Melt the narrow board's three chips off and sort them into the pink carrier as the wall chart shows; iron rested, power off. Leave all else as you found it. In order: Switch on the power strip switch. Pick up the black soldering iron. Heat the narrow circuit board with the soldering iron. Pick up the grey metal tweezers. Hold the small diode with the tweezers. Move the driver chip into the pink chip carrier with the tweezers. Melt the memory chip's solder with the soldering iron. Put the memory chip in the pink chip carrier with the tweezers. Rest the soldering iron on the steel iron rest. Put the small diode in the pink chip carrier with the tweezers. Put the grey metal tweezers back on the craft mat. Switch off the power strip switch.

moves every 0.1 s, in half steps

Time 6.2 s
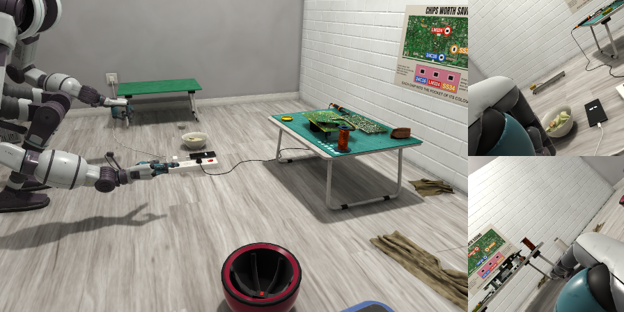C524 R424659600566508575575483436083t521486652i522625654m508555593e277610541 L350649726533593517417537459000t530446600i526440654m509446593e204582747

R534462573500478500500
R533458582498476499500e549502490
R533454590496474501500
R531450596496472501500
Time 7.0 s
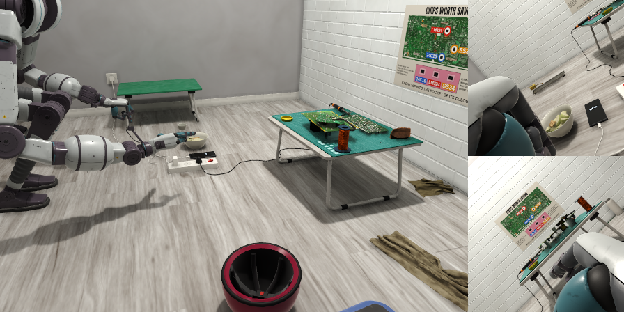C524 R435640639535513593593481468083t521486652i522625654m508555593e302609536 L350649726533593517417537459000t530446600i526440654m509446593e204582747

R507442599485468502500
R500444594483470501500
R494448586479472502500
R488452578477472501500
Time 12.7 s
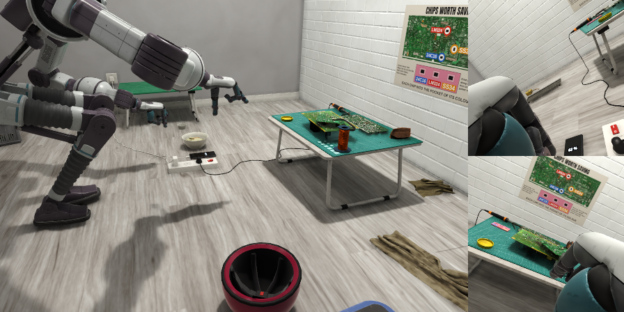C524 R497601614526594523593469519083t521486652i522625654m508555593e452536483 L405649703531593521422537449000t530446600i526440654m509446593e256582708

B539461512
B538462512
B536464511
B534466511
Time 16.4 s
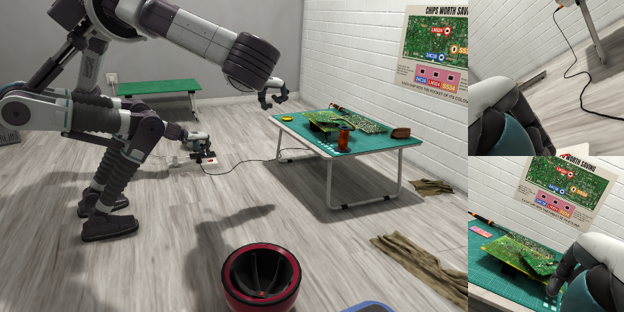C524 R542601610525594525591469526012t524535633i526580635m508555593e510536475 L459691704530593523426537444000t530446600i526440654m509446593e318602676

Rt500501500
Rt500500499i500498499 L503502503
Rt501505498i501494498m500500497 L512506508
Rt500502500i500499500m500499500 L521512515
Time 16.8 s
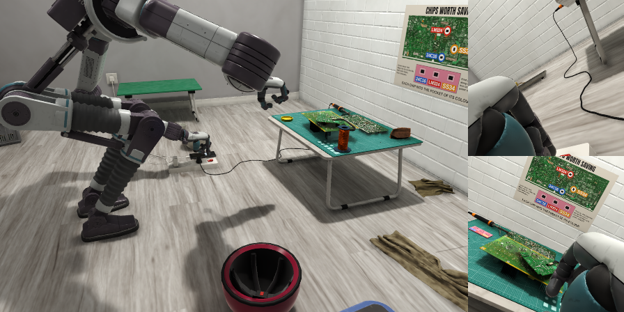C524 R542601610525594525591469526010t524536633i526578634m508555592e510536475 L459692705530593523426537444000t530446600i526440654m509446593e319602676

Rt501504499i501497499m500500499 L526520519
Rt500499501i500503501m500500502 L522526515
L514526509
Ri499503501 L505520504
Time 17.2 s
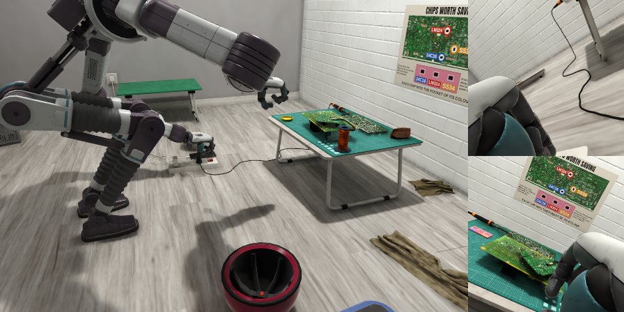C524 R542601610525594525591469526008t524538633i527578635m508554593e510536475 L464696708530593523426537444000t530446600i526440654m509446593e325605675

L500512500
hold
hold
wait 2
L500504500e503500505
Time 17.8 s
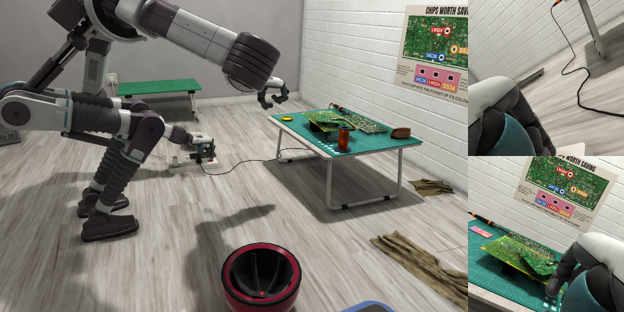C524 R542601610525594525591469526009t524537633i526579635m508554593e510536475 L464698708530593523426537444000t530446600i526440654m509446593e325606674

L502508501
L501510503
L500510500
L500510500500498500500
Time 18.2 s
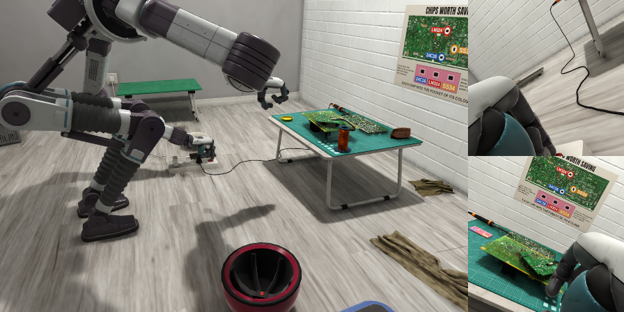C524 R542601610525594525591469526009t524537633i526579635m508554593e510536475 L464700708530593523426538444000t530446600i526440654m509446593e326606674

L500510500
L499512502
L500512500
L500500500
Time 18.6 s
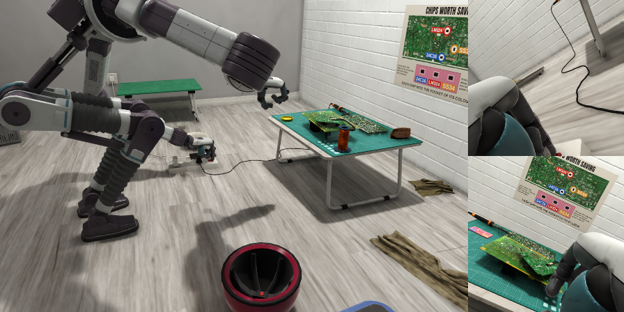C524 R542601609525594525591469526009t524537633i526579635m508554593e510536475 L465701708530593523427538443000t530446600i526440654m509446593e327607673

L498500499
hold
hold
hold
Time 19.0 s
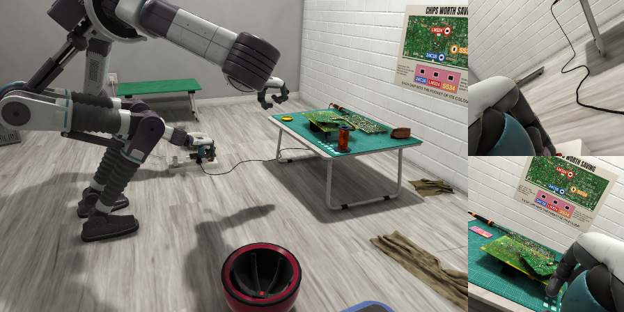C524 R542601609525594525591469526009t524537633i526579635m508554593e510536475 L465700708530593523427538443000t530446600i526440654m509446593e327607673

hold
L498500499i500501500
L496482499
L492462498i500502499
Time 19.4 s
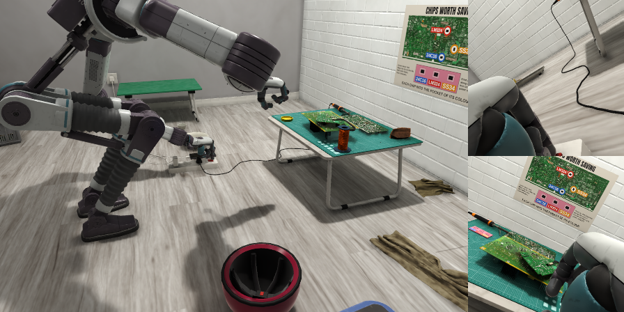C524 R542601610525594525591469526009t524537633i526579635m508554593e510536475 L464699708529593523427537443000t530445600i526440654m509446593e326606673

L489440494i500501500
L487434489i500501500e465472533
L492454493i500499501e477478526
Le492492512
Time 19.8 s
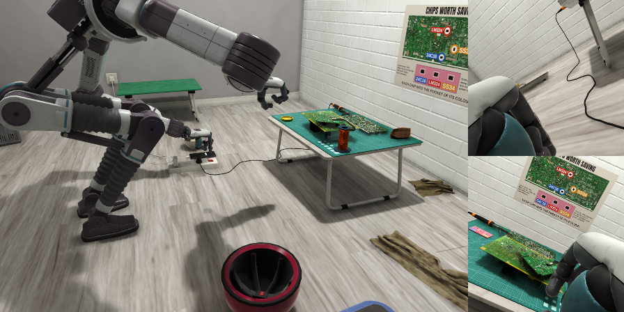C524 R542601610525594525591469526009t524537633i526579635m508554593e510536475 L462687707529593523427538443000t530445600i526440654m509446593e320602679

L500500500
Li500501500
L500496500i499500500
L502486501500502500500i500501500
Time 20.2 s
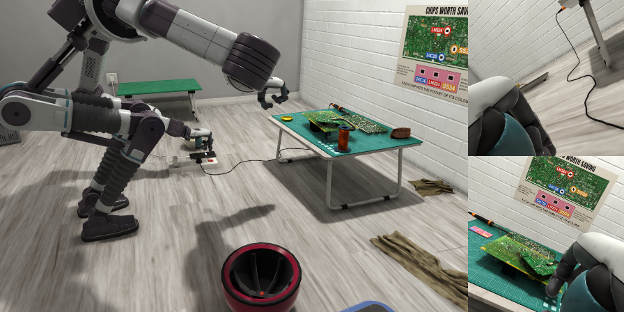C524 R542601610525594525591469526009t524537633i526579635m508554593e510536475 L462687706529593523427537443000t530445600i526440654m509446593e320602679

L504470501500504500500i500501500
L508444502499506502500
L511422506499508502500
L515404507499510502500e492454579
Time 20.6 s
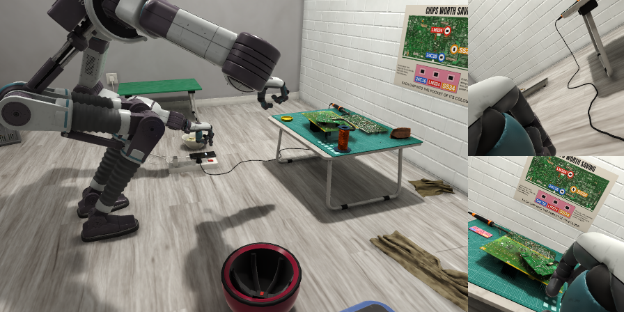C524 R542601610525594525591469526009t524537633i526579635m508554593e510536475 L463677707530593522424537446000t530445600i526440654m509446593e318597687

L517396507497510501500e495446589
L518390508497510501500e501442590
L517390507499512502500e504442587
L517390507499512502500e507440584
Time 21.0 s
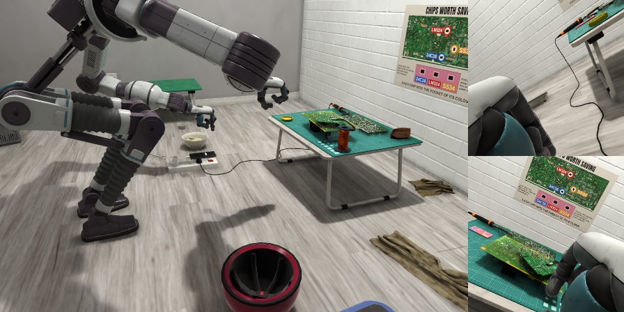C524 R542601610525594525591469526009t524537633i526579635m508554593e510536475 L466654708530593519420536452000t530446600i526440654m509446593e317586704

L517390507497512501500e510436583
L520390508497510501500e517436581
L522394509499510502500e522436576
L530404511499512502500
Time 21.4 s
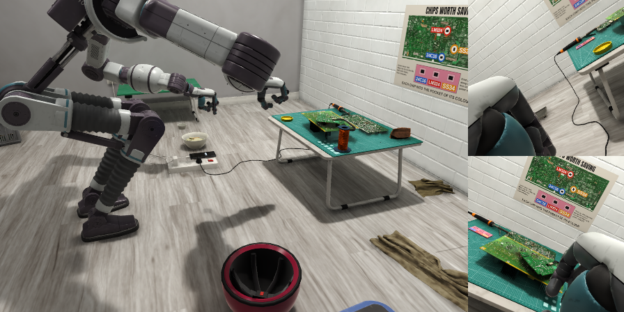C524 R542601610525594525591469526009t524537633i526579635m508554593e510536475 L470632709531594516416535458000t530446600i526440654m509446593e320573720

L539414514499512502500
L552426521497512501500
L562436524497512501500
L573450527497512501500
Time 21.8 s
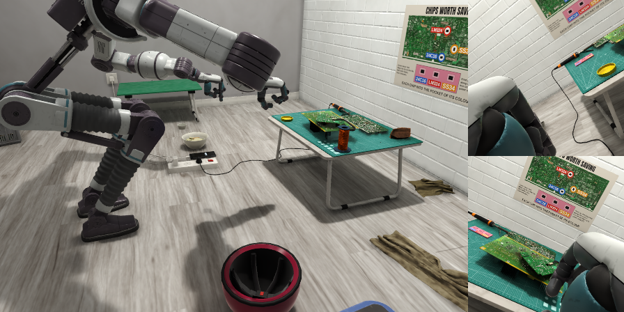C524 R542601610525594525591469526009t524537633i526579635m508554593e510536475 L480616713531594513412533465000t530446600i526440654m509446593e330565732

L585462531497510501500e577496535
L594470536497510501500
L597476537499512502500
L594480534499512502500
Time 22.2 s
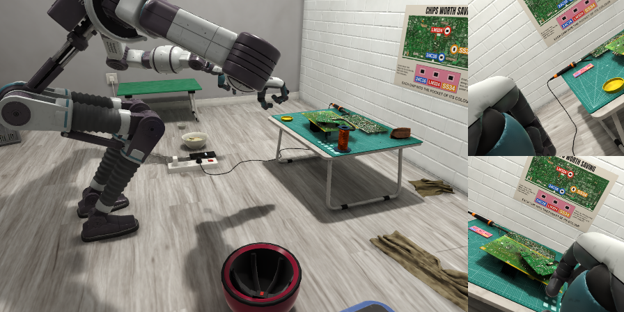C524 R542601610525594525591469526009t524537633i526579635m508554593e510536475 L499610719530595510409531472000t530446600i526440654m509446593e347566738

L585484531498510499500
L564488522498508499500
L541492515
L520496508
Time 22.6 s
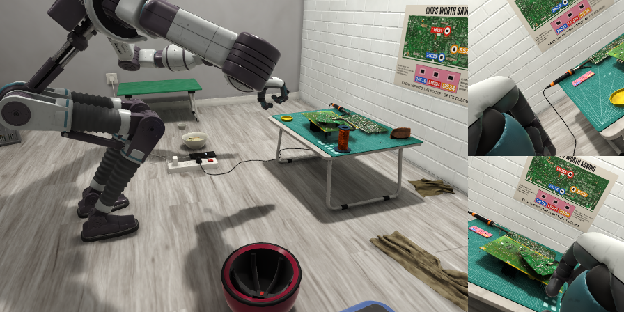C524 R542601610525594525591469526009t524537633i526579635m508554593e510536475 L513607724530595507407530477000t530446600i526440654m509446593e360567739

hold
hold
hold
Li500499500
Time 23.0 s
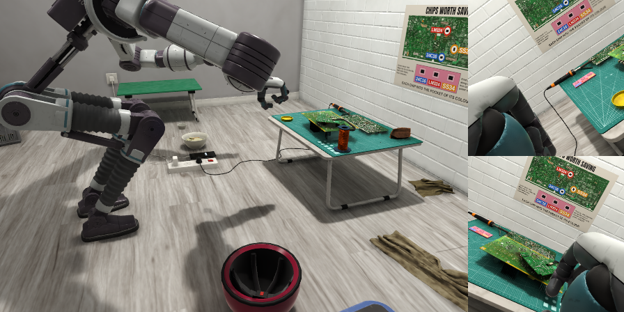C524 R542601610525594525591469526009t524537633i526579635m508554593e510536475 L514607724530595507408531477000t530446600i526440654m509446593e360567739

Lt500499505i499490503m499500505
Lt497509535i498472505m498494526
Lt494538553i501445503m497467552
Lt493561546i504443499m498437555
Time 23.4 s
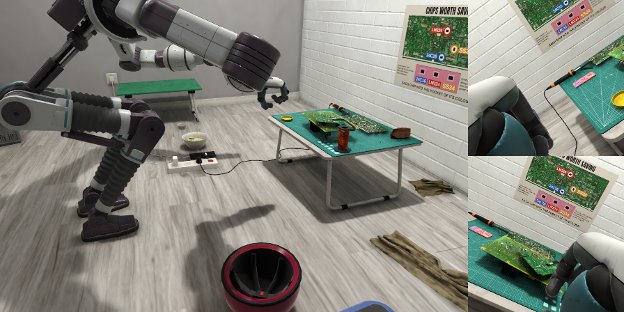C524 R542601610525594525591469526009t524537633i526579635m508554593e510536475 L514607724530595507408531477004t527453632i524416659m507441620e360568739

Lt494560520i502460496m499438535
Lt498534502i504478496m499458511
Lt499515497i502489497m500478500
Lm500488499
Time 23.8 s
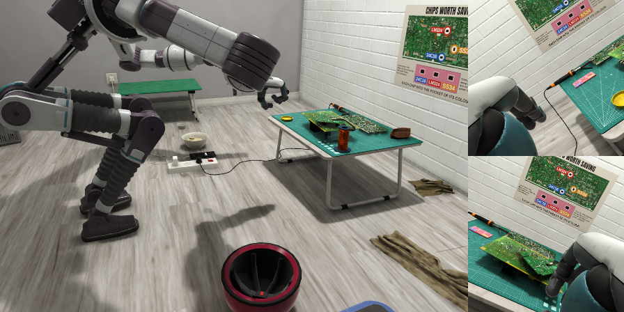C524 R542601610525594525591469526009t524537633i526579635m508554593e510536475 L514607724530595507408531477114t522511653i529376655m506377655e360568739

hold
B501500500
Lt500501500 B506499499
B514499497
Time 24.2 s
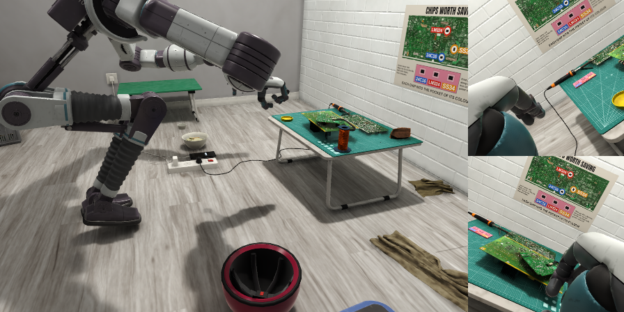C524 R542601610525594525591469526009t524537633i526579635m508554593e511536475 L515607724530595507408531477119t522513652i529371654m506370654e361568739

B525498495
B535496494
B544495492
B552494491
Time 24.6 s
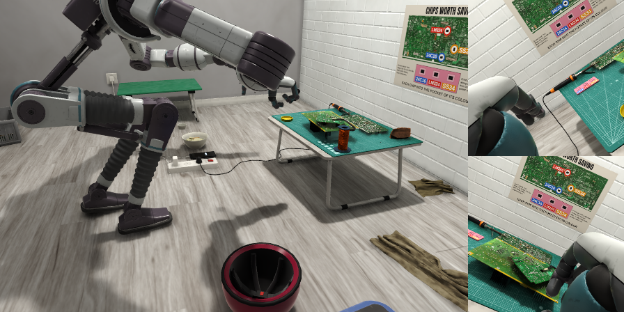C524 R555601611525594525592469524009t524537633i526579635m508554593e521536477 L530607726530595507407531479119t521514652i529371654m506370654e376568744

B559494489
B564493489
B568493488
B570493487
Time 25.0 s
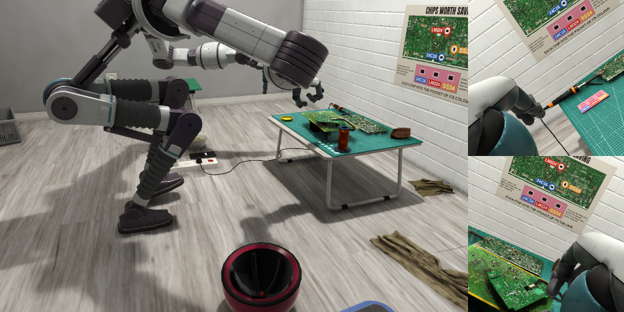C524 R581601613526594524593469521009t524537633i526579635m508554593e543536481 L559607729530595506407531482119t522514652i529371654m506370654e406568752

B571492487
B571492487
B569492488
B565493488
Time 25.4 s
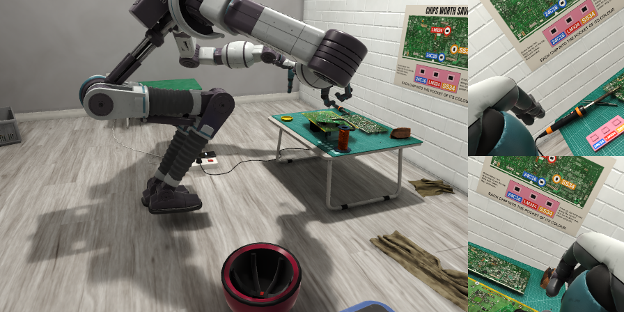C524 R611601615527594523593469518009t524537633i526579635m508554593e567536483 L593607731530595505406531485119t522514652i529371654m506370654e441568760

B560494489
B554494490
B547495491
B538496493
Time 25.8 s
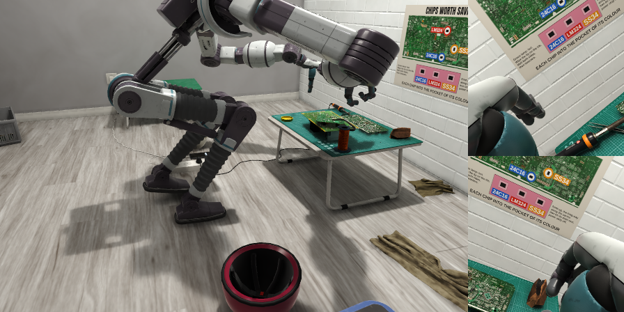C524 R634601615527594522594469515009t524537633i526579635m508554593e586536485 L620607732530595504406531488119t522514652i529371654m506370654e469567765

B529497495
B519498497
B509499498
hold
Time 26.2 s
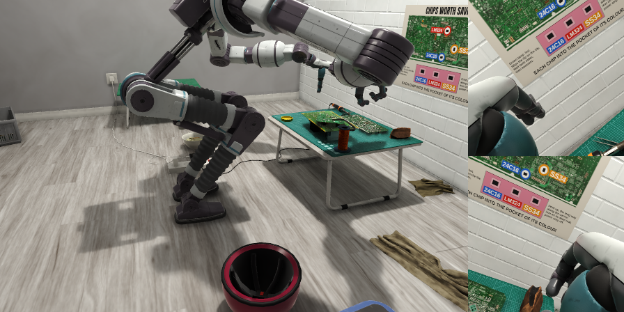C524 R643601615527594522594469514009t524537633i526579635m508554593e594536486 L630607732530595503405531489119t522514652i529371654m506370654e479567767

hold
hold
hold
hold
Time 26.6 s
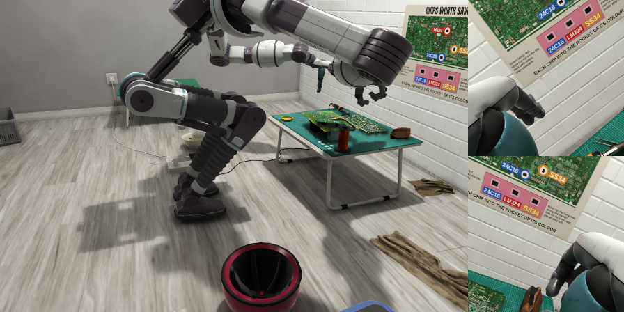C524 R642601615528594522594469514009t524537633i526579635m508554593e593536485 L629607732531595503405531489119t522514652i529371654m506370654e479568767

hold
L508508500499500504500t500497501i500501500m500502500
L518518502500500508500t500494501i500504501m500505500
L532534499499500516500t500491501i500507501m500509500
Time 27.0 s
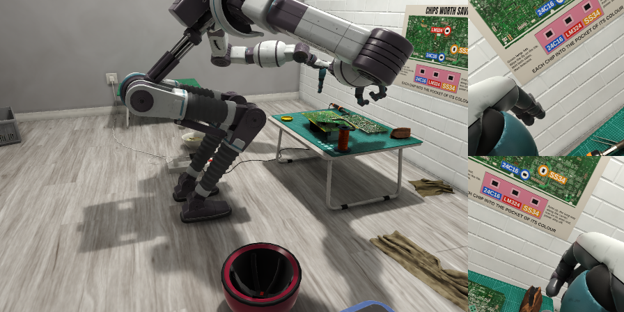C524 R642601615528594522594469514009t524537633i526579635m508554593e594536485 L631609732528596503405528489119t522511653i529373654m506372654e481568766

L544544501497500522500t500490500i500510500m500510500
L554556500496502526500t500489500i500511500m500511500
L558560502497502529500t499489500i501510500m500511500
L546562500497500522500t499489500i501510500m500511500
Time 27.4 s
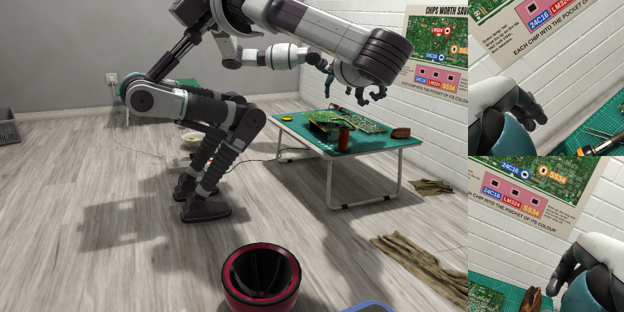C524 R642601615528594521594469514009t524537633i526579635m508554593e594536486 L641620732510599501401510490093t522498653i529385655m506385654e498571762

L527556500498500512500t500489500i500511500m500511500
L510546501501500504500t500489500i500511500m500511500
L504530501t500489500i500511500m500512500
L500516500t500490500i500511500m500512500
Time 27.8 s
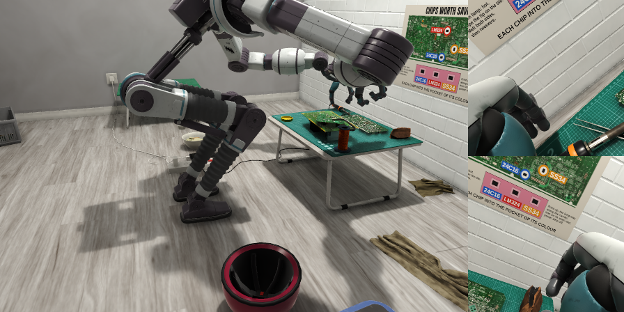C524 R642601615528594522594469514009t524537633i526579635m508554593e594536486 L644630732504600500401504490066t521485653i530399655m506399654e504574758

Lt500491500i500511500m500512500
Lt500492500i500505500m500504500
Lt500498500i500505500m500504500
Lt500498500
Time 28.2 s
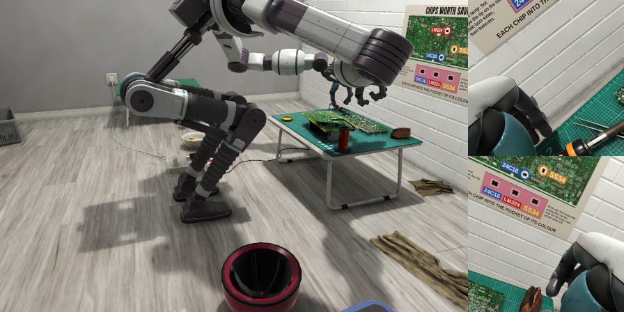C524 R642601615528594522594469514009t524537633i526579635m508554593e594536485 L644630732504600500401504490047t521475653i530408655m506408654e504575758

Lt501500500i500502500m500501500
Lt501491499i500506499m500503500
Lt500498500i500501500m500501500
Lt500494499i500504499m500502500
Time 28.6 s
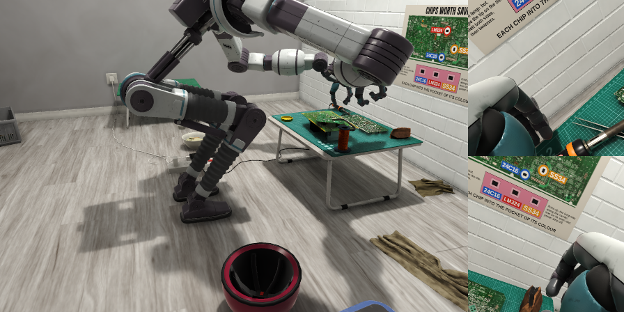C524 R642601615528594522594469514009t524537633i526579635m508554593e594536485 L644630732504600500401504490038t522471653i530413654m506411654e504575758

Lt499502500i500497500m500499500
L500502500e501494504
L498512499
L498522499500502500500
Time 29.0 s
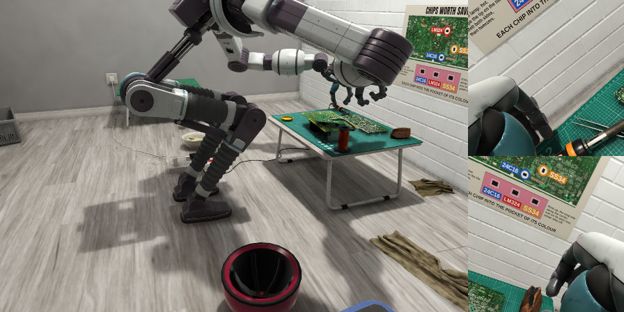C524 R642601615528594522594469514009t524537633i526579635m508554593e594536485 L644631732505600501401505490042t521472653i530411654m506410654e504574758

L498530499
L500528500
hold
L498506499
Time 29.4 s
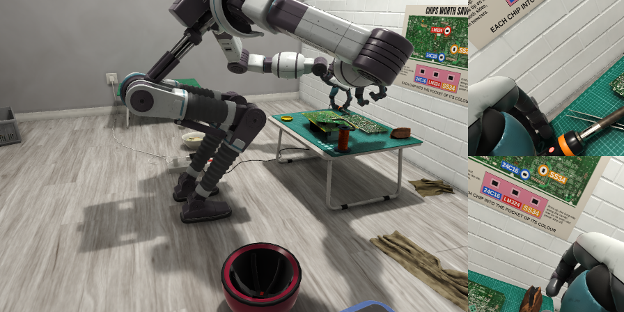C524 R642601615528594522594469514009t524537633i526579635m508554593e594536485 L644636732504600500401504491042t521473653i530411654m506410654e504576757

hold
hold
hold
L500504500
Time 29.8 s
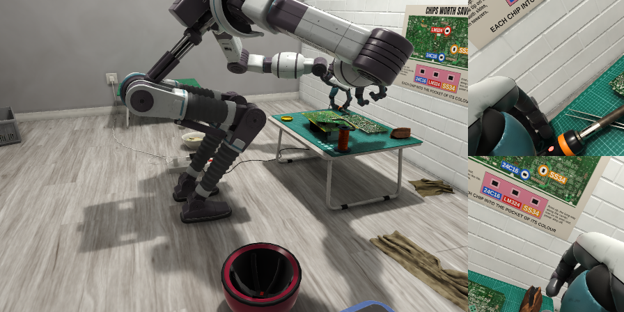C524 R642601615528594522594469514009t524537633i526579635m508554593e594536485 L644636732505600500401505491042t521473653i530411654m506410654e503576757

L500508500
L500510500
L500510500
L500500500
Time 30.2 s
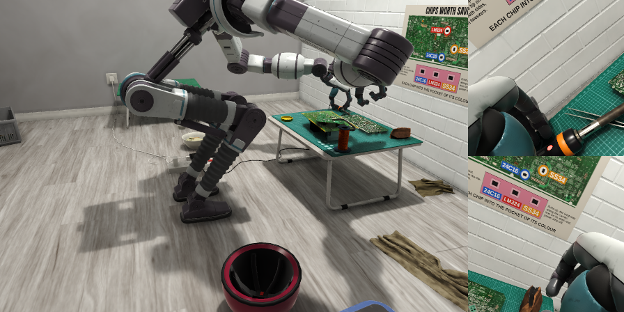C524 R642601615528594522594469514009t524537633i526579635m508554593e594536485 L644637732504600500401504491042t521473653i530411654m506410654e504576757

hold
Lt500501501
hold
hold
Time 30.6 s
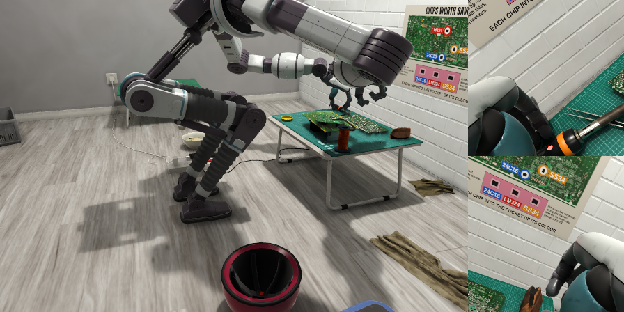C524 R642601615528594522594469514009t524537633i526579635m508554593e594536485 L644637732504600500401504491042t521473653i530411654m506410654e504576757

hold
L496500499t500498500i500501500m500502500
L492500498t500495500i500503501m500504501
Lt500494500
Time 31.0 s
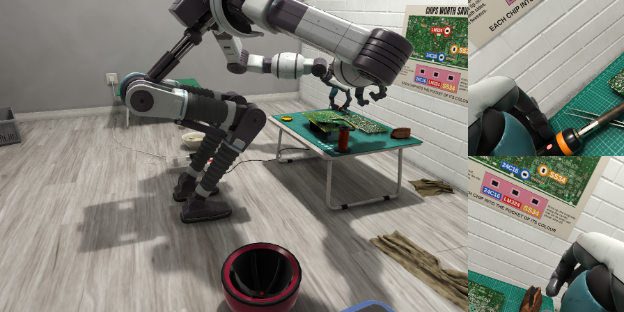C524 R642601615528594522594469514009t524537633i526579635m508554593e594536485 L643637732504600500401504491039t521471653i530411654m506412654e503576757

Li500504500m500505500
Lt500499500i500502500m500501500
Lt501494499i500506499m500503499
Lt501485496i500511498m500506498
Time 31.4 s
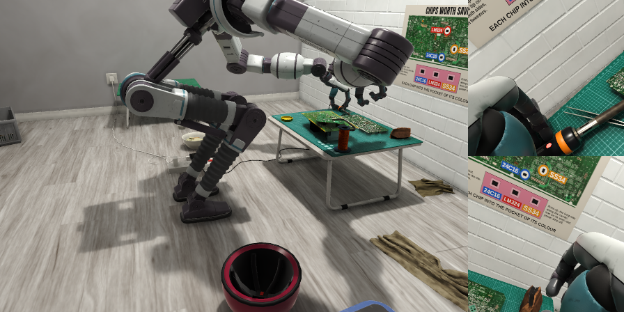C524 R642601615528594522594469514009t524537633i526579635m508554593e594536485 L643637732504600500401504491031t521467653i530415655m506415655e503576757

Lt502476493i500516496m500509497
Lt499495501i500506501m500507501
Lt501487499i500513496m500512495
Lt501487498i501513495m500512494
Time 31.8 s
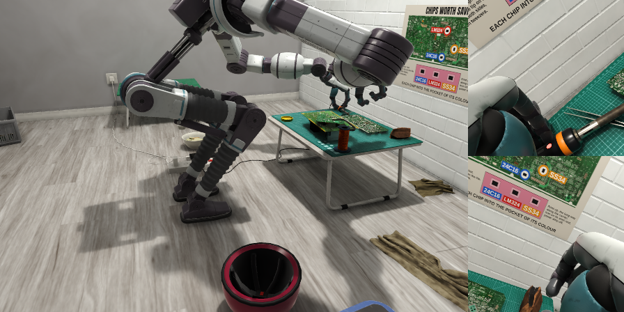C524 R642601615528594522594469514009t524537633i526579635m508554593e594536485 L643637732505600500401505491019t521461654i530422655m506422655e503576757

Lt501484496i501511495
Li501508497m500506496
Lt501481495i500506498m500505498
hold
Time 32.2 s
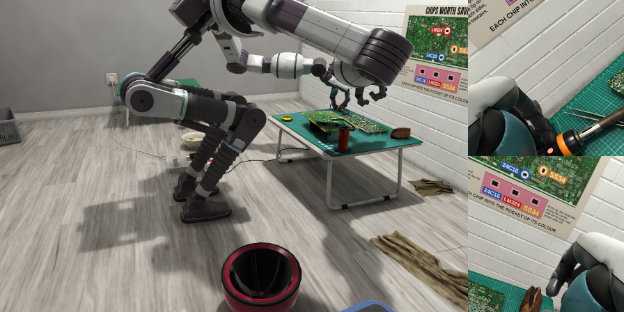C524 R642601615528594522594469514009t524537633i526579635m508554593e594536485 L643637732505600500401505491017t521463654i532425653m505424651e503576757

hold
hold
hold
L500490500
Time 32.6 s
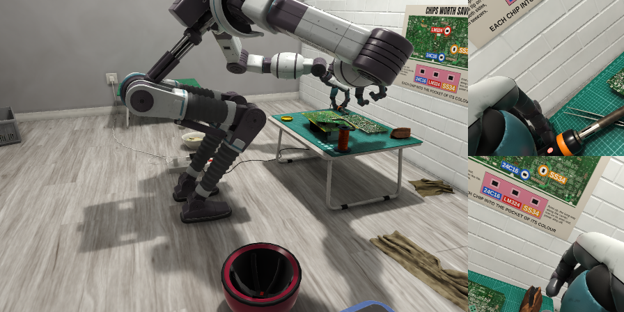C524 R642601615528594522594469514009t524537633i526579635m508554593e594536485 L643637732504600500401504491018t521462654i532425653m505424651e503576757

L500474500
L502456501
L502448501
L499452502
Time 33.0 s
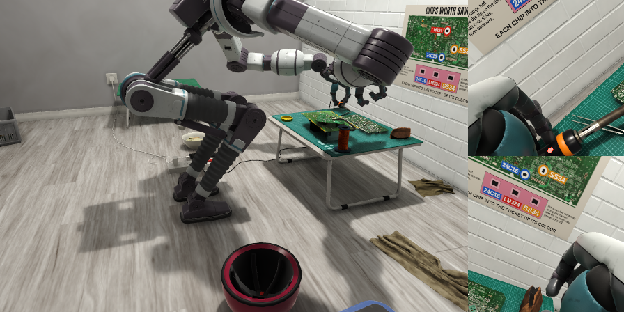C524 R642601615528594522594469514009t524537633i526579635m508554593e594536485 L643630732505600501401505491017t522462654i532425653m505424652e503574759

L500462500
L500478500
hold
hold
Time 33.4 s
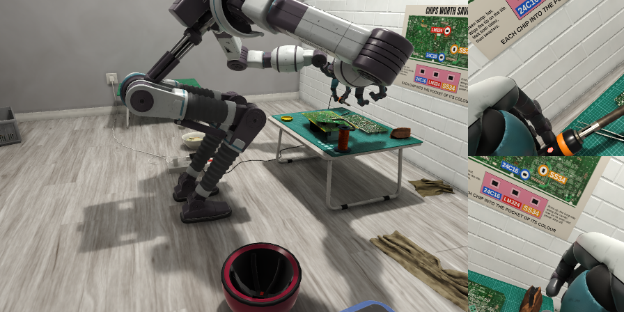C524 R642601615528594522594469514009t524537633i526579635m508554593e594536485 L643625732504600501401504491017t522462654i532425653m505424652e503573760

hold
hold
hold
R500504513499504502500 L500484500
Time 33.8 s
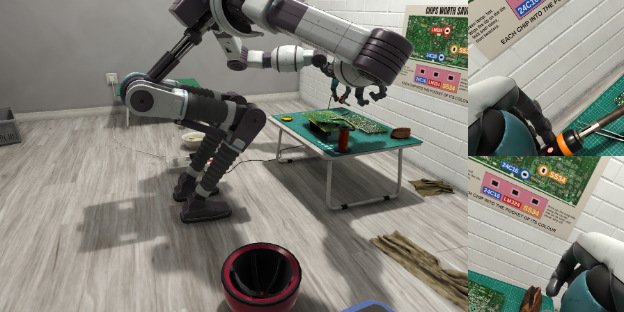C524 R642601615528594522594469514009t524537633i526579635m508554593e594536485 L643625732504600500401504491017t522462654i532425653m505424652e503573760

R503508530499510502500 L499470504
R504516556501518504500 L490462524503496499500
R506522575500524506500e554560601 L477468547507494498500e473474525
R507526590500530508500e560566628 L465474571509490497500e456468532
